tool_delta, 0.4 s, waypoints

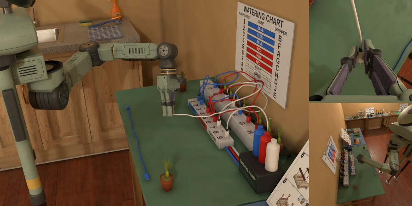R 20 662 1270, -2 92 -39, -69 -29 -67, 13. Base. Camera 720, -3 44 90, 100 6 0

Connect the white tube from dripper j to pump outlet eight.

R529524440465537509487 B500500500
